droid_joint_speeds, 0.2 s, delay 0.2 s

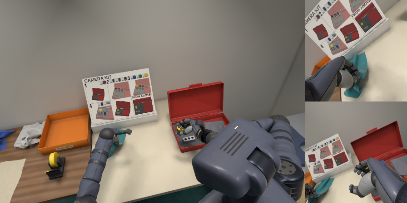R joints 73 52 -86 136 11 -76 153, 524 -95 201, 55 67 -50, 77 -63 0, 40, tips 15 19 124, 21 74 125, 4 74 125, -13 75 122, -27 77 109. L joints 61 37 -54 82 49 -67 25, 678 218 90, 3 0 -100, -98 20 -3, 0, tips 15 -46 121, 21 -59 125, 4 -56 124, -13 -53 122, -28 -55 109. Torso joints 647. Base. Camera -77 249 977, 72 -26 -64, -39 -92 -7

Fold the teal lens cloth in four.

[0.00, 0.00, 0.00, 0.00, 0.00, 0.00, 0.00, 0.58, 0.000, 0.000, 0.000, 0.000, 0.000, 0.000, 0.000, 0.000, 0.000, 0.000, 0.000, 0.000, 0.000, 0.000, 0.000, 0.17, 0.01, 0.08, 0.08, 0.12, -0.23, -0.03, 1.00, 0.000, 0.000, 0.000, 0.000, 0.000, 0.000, 0.000, 0.000, 0.000, 0.000, 0.000, 0.000, 0.000, 0.000, 0.000, 0.000, 0.000, 0.000, 0.00]
